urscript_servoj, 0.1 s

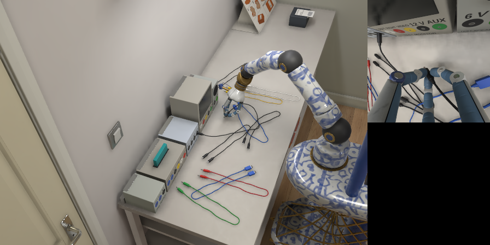R joints 21 44 -9 91 -133 -53 -120, 583 -129 872, 26 42 -87, -41 -77 -49, 8, tips 0 -12 144, 11 6 145, -10 5 145. Torso joints 512. Base. Camera 68 1230 2287, 35 -61 -71, -90 -43 -8
servoj([0.3606, 0.7620, -0.1598, 1.5959, -2.3205, -0.9258, -2.0994])
rq_move(241)
set_thumb([0.000, -0.012, 0.144])
set_index([0.011, 0.006, 0.145])
set_middle([-0.010, 0.005, 0.145])
set_torso([0.512])
set_base([0.000, 0.000, 0.0000])

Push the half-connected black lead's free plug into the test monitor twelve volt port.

servoj([0.3956, 0.7173, -0.1325, 1.6827, -2.2017, -0.8635, -2.0869])
rq_move(255)
set_thumb([0.000, -0.003, 0.140])
set_index([-0.007, -0.002, 0.134])
set_middle([0.008, -0.002, 0.134])
set_base([0.000, 0.000, 0.0001])
